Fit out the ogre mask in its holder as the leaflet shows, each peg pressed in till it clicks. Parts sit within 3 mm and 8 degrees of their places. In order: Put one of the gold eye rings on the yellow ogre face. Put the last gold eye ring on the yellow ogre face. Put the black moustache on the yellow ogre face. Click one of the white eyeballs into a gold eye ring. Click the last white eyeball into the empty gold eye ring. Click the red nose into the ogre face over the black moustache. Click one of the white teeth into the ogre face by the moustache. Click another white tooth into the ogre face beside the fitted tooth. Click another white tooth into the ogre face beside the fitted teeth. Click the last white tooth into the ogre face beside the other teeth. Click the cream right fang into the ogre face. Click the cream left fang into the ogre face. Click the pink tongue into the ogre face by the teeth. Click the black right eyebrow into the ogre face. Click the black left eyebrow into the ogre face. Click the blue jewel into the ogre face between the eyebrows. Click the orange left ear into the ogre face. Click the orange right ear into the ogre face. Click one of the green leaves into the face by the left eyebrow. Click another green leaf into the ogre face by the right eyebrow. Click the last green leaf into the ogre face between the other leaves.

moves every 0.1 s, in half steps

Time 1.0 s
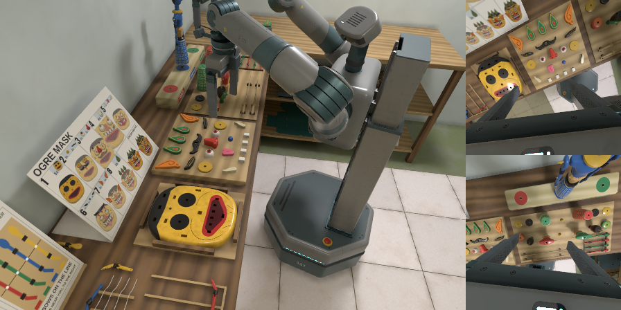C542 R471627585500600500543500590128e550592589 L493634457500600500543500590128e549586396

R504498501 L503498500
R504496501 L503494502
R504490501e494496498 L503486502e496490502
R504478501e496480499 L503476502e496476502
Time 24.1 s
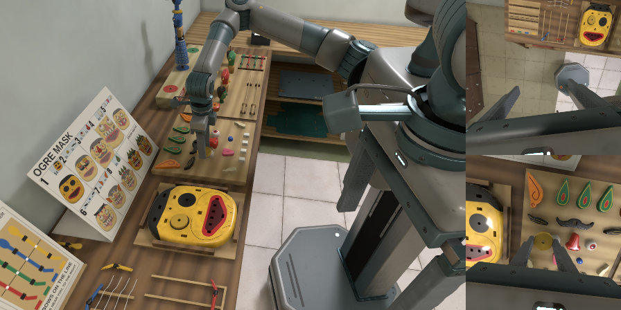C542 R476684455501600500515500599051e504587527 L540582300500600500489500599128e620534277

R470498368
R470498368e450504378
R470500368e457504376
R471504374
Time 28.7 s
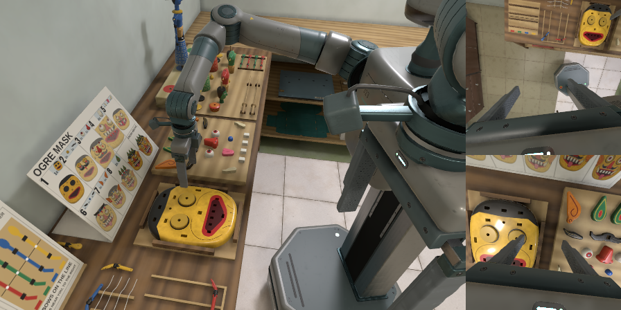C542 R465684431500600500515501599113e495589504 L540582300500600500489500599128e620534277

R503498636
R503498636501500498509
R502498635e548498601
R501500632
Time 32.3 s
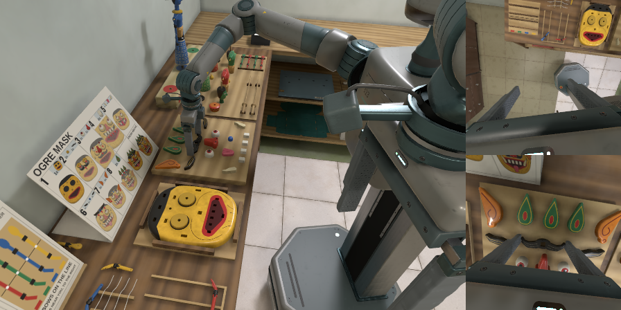C542 R464696480500600501514499599117e513596541 L540582300500600500489500599128e620534277

R502500501497500500490
R502500501497500500490
R502500501500500500490
R502500501500500500500
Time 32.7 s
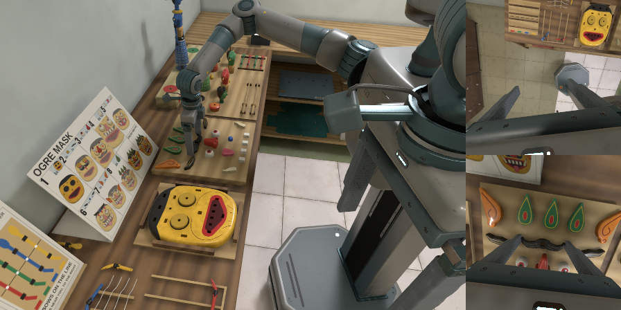C542 R464696480500600500514500599116e513596542 L540582300500600500489500599128e620534277

hold
hold
hold
hold
R502488501
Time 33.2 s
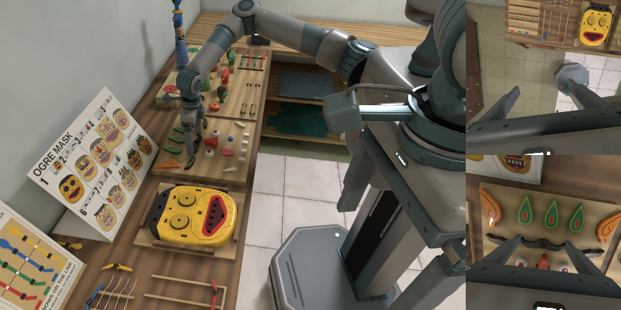C542 R464696480500600500514500599116e513596542 L540582300500600500489500599128e620534277

R503476500
R502454494
R504440485
R507440452e484466472
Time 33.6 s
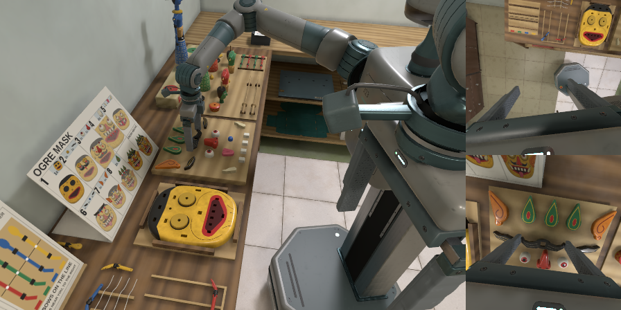C542 R464688478500600500515500599116e514593542 L540582300500600500489500599128e620534277

R512454416
R514472387
R517488374
R518496369e444492406
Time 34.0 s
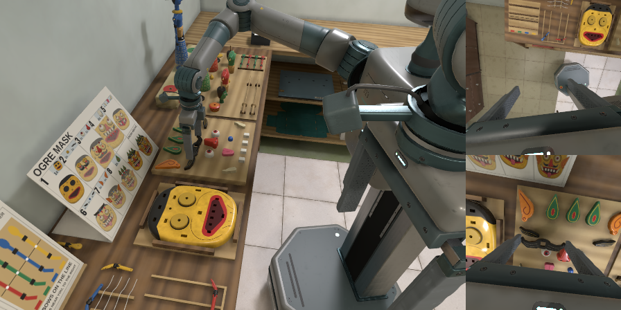C542 R466684459500600501515499599116e507589532 L540582300500600500489500599128e620534277

R519498368e446494400
R519498368e450494395
R519498368
R518498369
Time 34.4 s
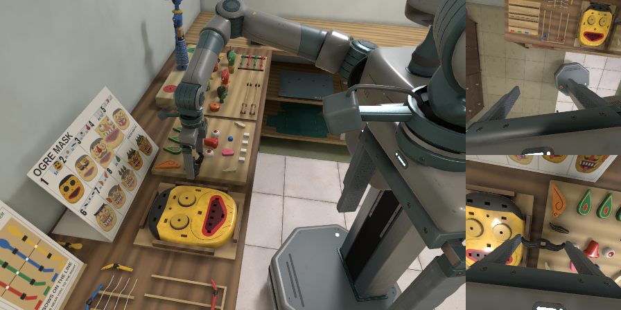C542 R470684436500600501515499599116e498588514 L540582299500600500489500599128e620534277

R518498369
R518498369
R518500369e473506381
R517504377e479506383
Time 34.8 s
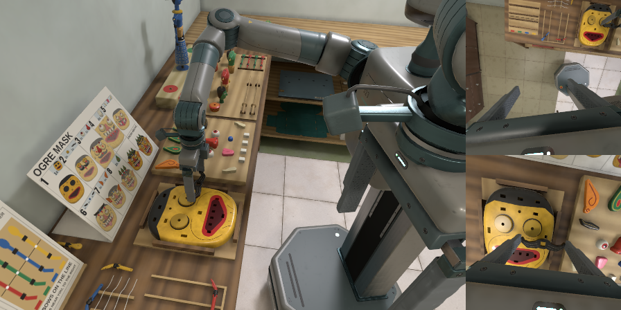C542 R473684413500600501515499599116e493589494 L540582299500600500489500599128e620534277

R515510385
R514520407
R511528430
R507530458
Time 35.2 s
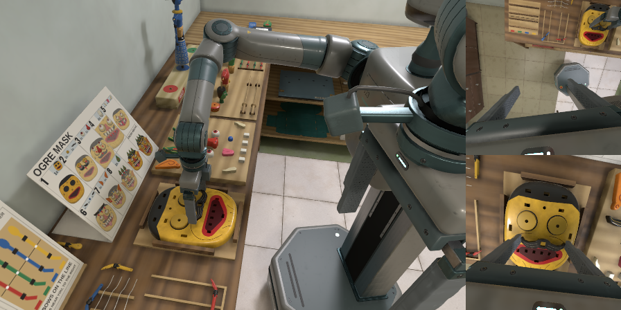C542 R475688397500600500515499599116e491591477 L540582299500600500489500599128e620534277

R505526481
R502516494
hold
hold
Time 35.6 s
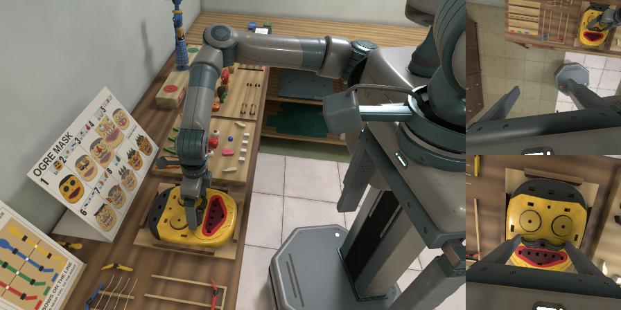C542 R475691396500600500514500599116e491594474 L540582299500600500489500599128e620534277

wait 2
R502498504
R502500504
R500504503
R502506501
R502506501
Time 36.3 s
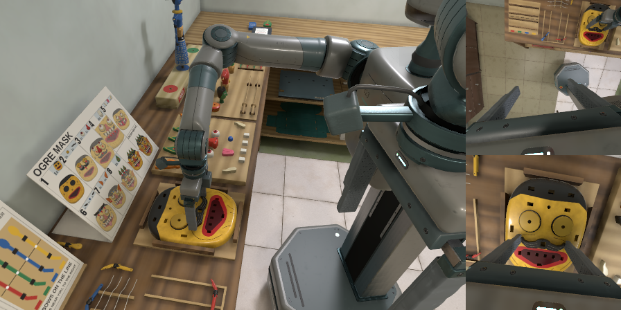C542 R475692396500600500514500599116e490595474 L540582299500600500489500599128e620534277

R502504501
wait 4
R502500504
hold
hold
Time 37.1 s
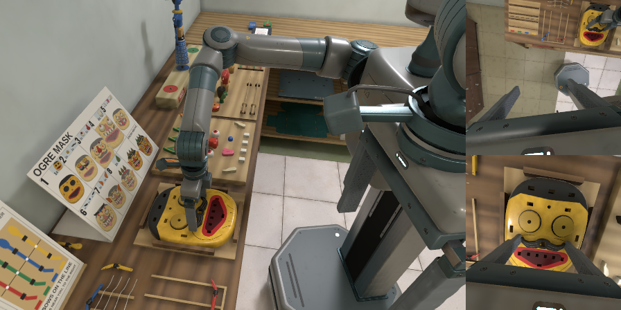C542 R475692396500600500514500599116e490595474 L540582299500600500489500599128e620534277

R502500504500500500510
hold
hold
hold
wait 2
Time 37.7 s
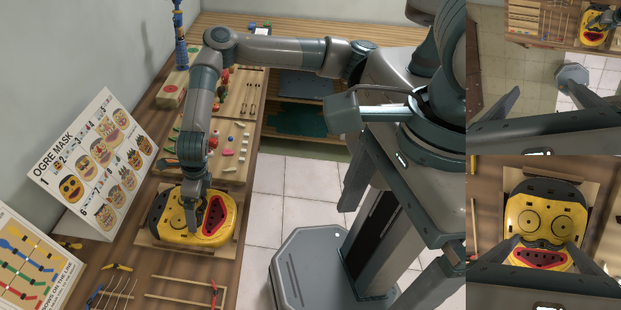C542 R475692396500600500514500599126e490595474 L540582299500600500489500599128e620534277

R501482506
R501468511
R503458535
R508460562500500500476
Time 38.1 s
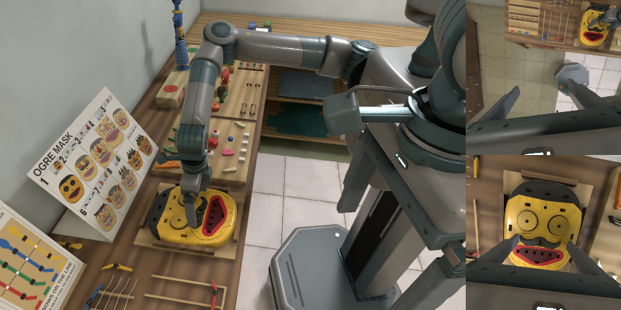C542 R475688399500600500514500599126e491593477 L540582299500600500489500599128e620534277

R509468593e511470587
R510480614500500500460e516474606
R512492628500500500476
R512496631500500500467
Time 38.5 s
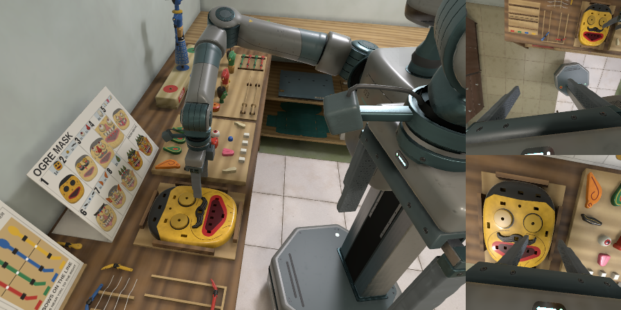C542 R476685416499600500514500599078e493588494 L540582300500600500489500599128e620534277

R514498629
R514498629501500498491
R512498631e543498611
R511500630e548500611
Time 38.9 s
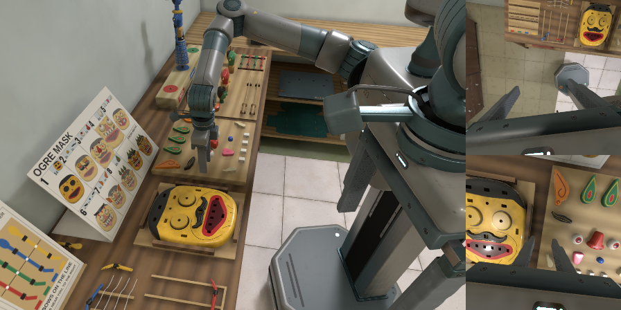C542 R478684438499600500514500599044e499588515 L540582299500600500489500599128e620534277

R512502625e552498603
R512508618
R510514599
R508520577
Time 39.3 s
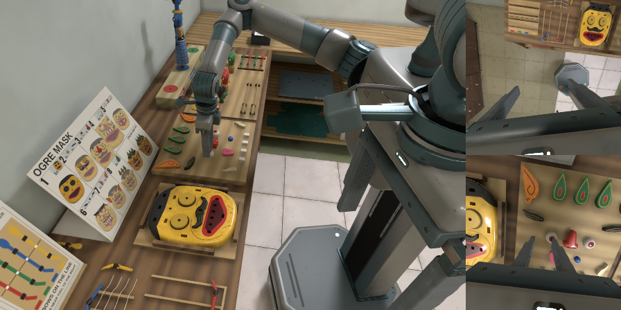C542 R479686460500600500514500599044e508588533 L540582300500600500489500599128e620534277

R505524549
R504520528
R501512511
hold
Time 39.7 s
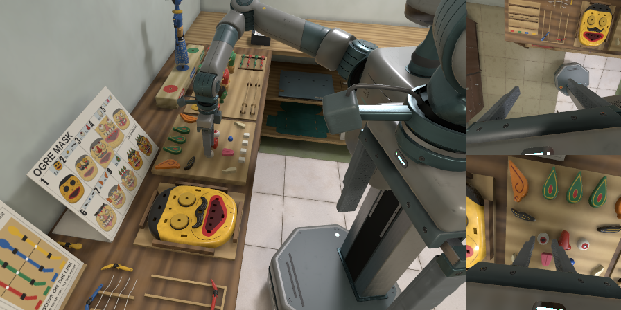C542 R479689465500600500514500599044e511591538 L540582300500600500489500599128e620534277

hold
R503500502
hold
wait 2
R502506501
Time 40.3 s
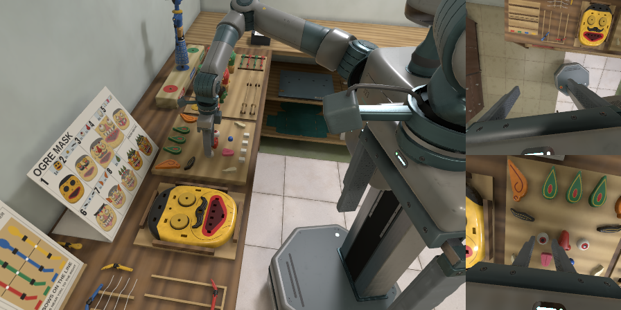C542 R479690465500600500514500599044e511591538 L540582300500600500489500599128e620534277

R500514500
R502524501
R502526501500500500495
R502524501
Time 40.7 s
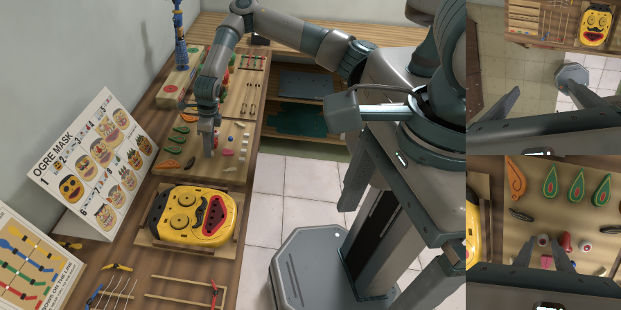C542 R479693465500600500514500599044e510593537 L540582300500600500489500599128e620534277

R501516498
R503510500
hold
hold
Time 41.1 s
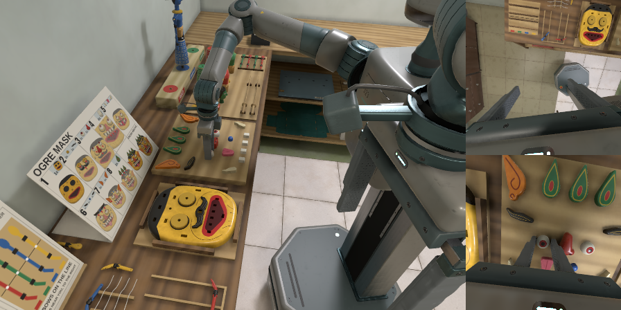C542 R479696465500600500514500599039e510595537 L540582300500600500489500599128e620534277

R502498501499500502495
hold
hold
hold
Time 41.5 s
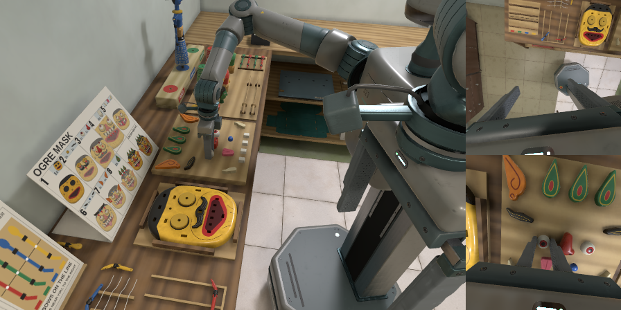C542 R479696465500600500514500599034e510595537 L540582300500600500489500599128e620534277

R502500501500500500466
hold
R502500501
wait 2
R502490501
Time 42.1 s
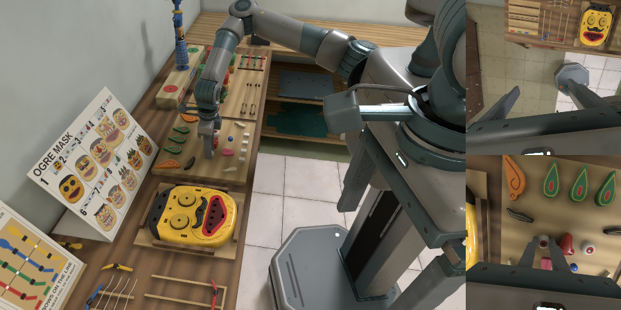C542 R479696465500600500514500599032e510595537 L540582300500600500489500599128e620534277

R503476500e501484498
R501456496e501474496
R498442486e499466492
R491434460e485466471
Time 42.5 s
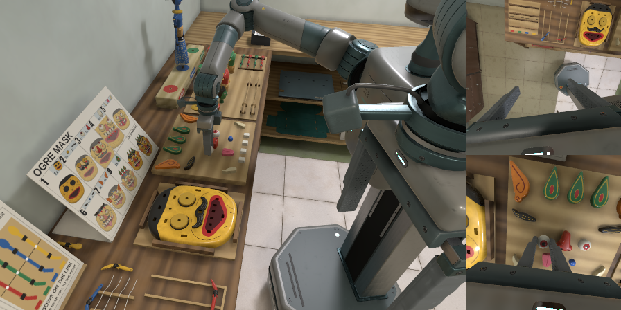C542 R479688464499600500514500599032e510591537 L540582300500600500489500599128e620534277

R484436432e468464443
R478446404e454470416
R475460389e449478405
R475476382e448490394
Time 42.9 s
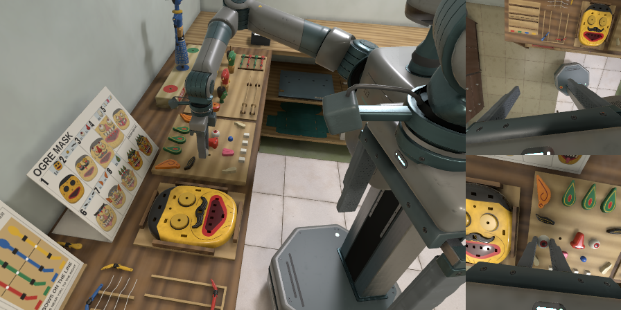C542 R475680447500600500514500599032e504585525 L540582299500600500489500599128e620534277

R475488379e450496388
R475494379
R473496378
R472498380
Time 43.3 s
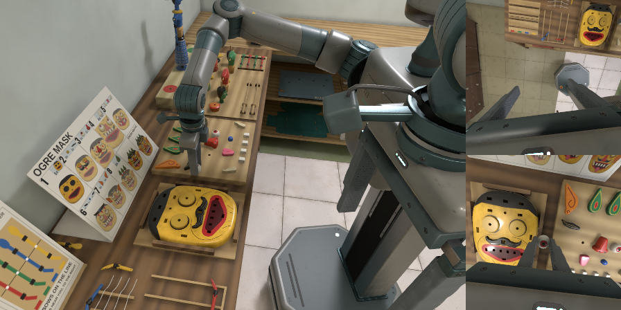C542 R471679426500600501514499599032e496585505 L540582299500600500489500599128e620534277

R472500380
R472498380e476514380
R473500381e482516380
R475500385e488516382
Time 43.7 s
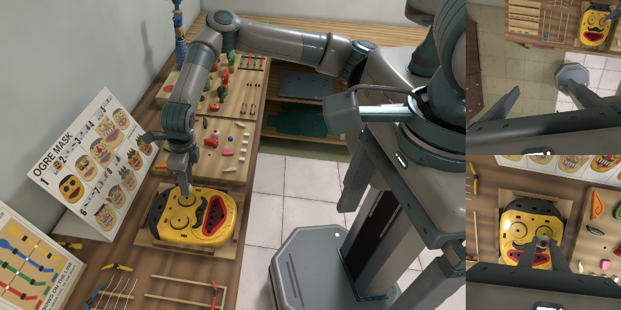C542 R466679405500600501514499599032e492587485 L540582299500600500489500599128e620534277

R476508393e493524388
R480516411e497530406
R484522432e499530423
R490522457
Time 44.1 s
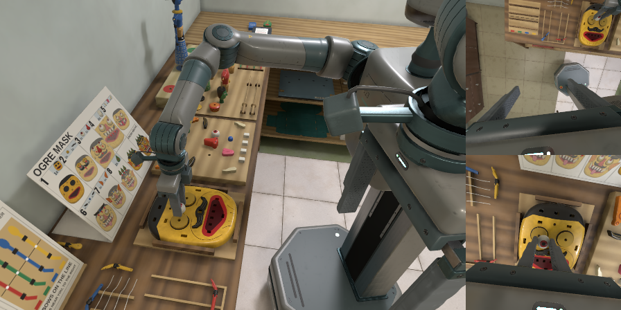C542 R463682390500600501514499599032e491591467 L540582299500600500489500599128e620534277

R494520478
R499512492
hold
hold
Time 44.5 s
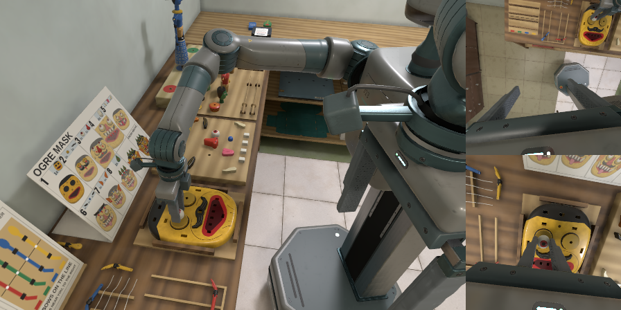C542 R462684387500600500514500599032e491593464 L540582300500600500489500599128e620534277

hold
R503502502
R503504502
R503508502
R500510503
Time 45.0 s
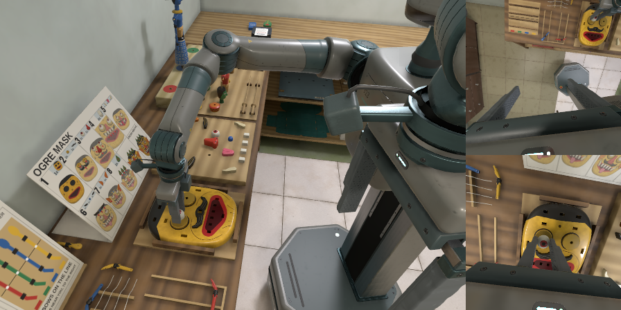C542 R462686387500600500514500599032e491594464 L540582299500600500489500599128e620534277

hold
hold
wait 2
R503500502
R503504502
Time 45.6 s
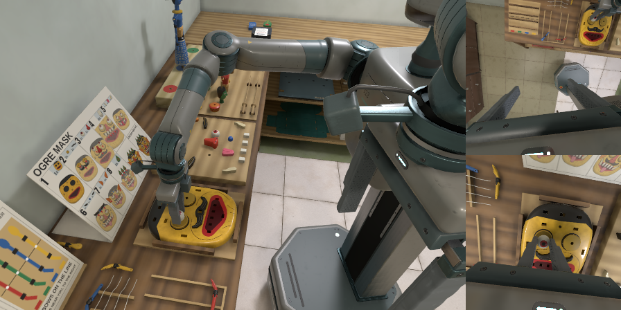C542 R462687387500600500514500599032e491595464 L540582299500600500489500599128e620534277

R503508502
R502510501
R502506501
hold
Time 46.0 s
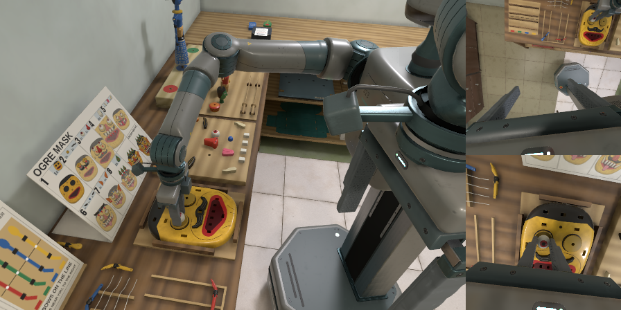C542 R462689387500600500514500599032e491596464 L540582299500600500489500599128e620534277

hold
hold
R503504502
R502508501
R502508501
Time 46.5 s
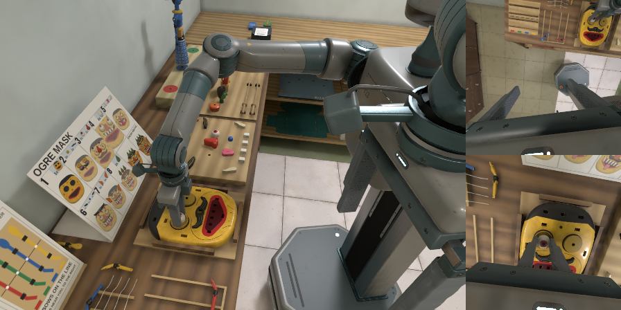C542 R462690387500600500514500599032e491596464 L540582299500600500489500599128e620534277

R502504501500500500510
R503502502500500500508
R503500502
hold
R502494501
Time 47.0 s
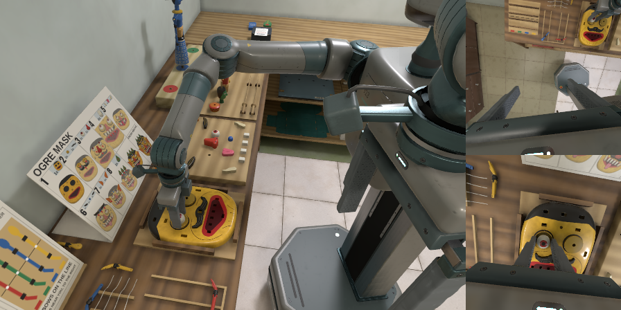C542 R462690387500600500514500599040e491597463 L540582299500600500489500599128e620534277

R502478501
R502460501
R500460503
R500472503
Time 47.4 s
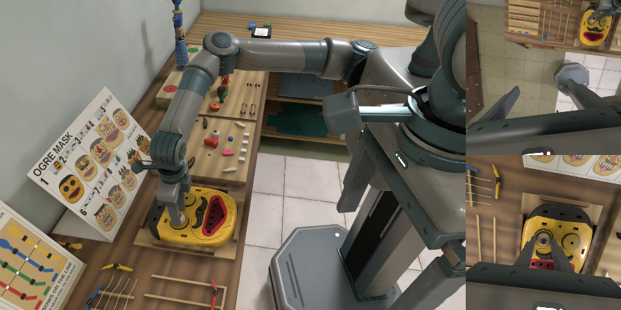C542 R462685387500600500514500599040e491594464 L540582299500600500489500599128e620534277

hold
hold
hold
R503500502500500500467
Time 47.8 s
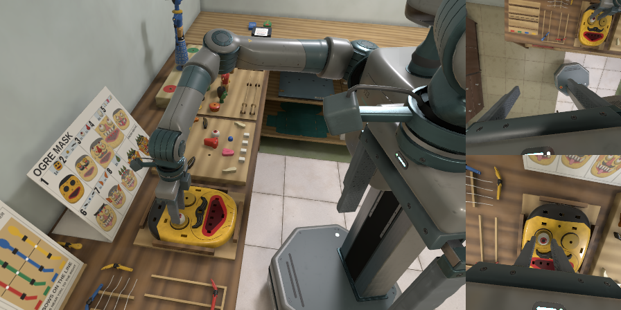C542 R462684387500600500514500599040e491594464 L540582299500600500489500599128e620534277

hold
hold
hold
R500500503
R500504503
